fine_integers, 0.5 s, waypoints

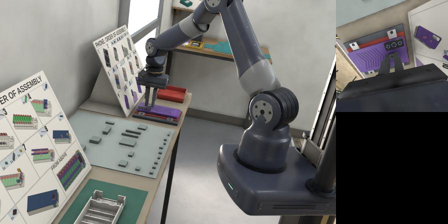R 346 -418 40, 0 -1 -100, 94 -34 0, 14. Base. Camera 589 927 584, -21 -90 -39, -98 17 14
34620,-41752,4034,25708,17956,-81,1421,0,0,0

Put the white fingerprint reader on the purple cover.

34563,-41703,3671,25845,17918,10,970,31,-63,1
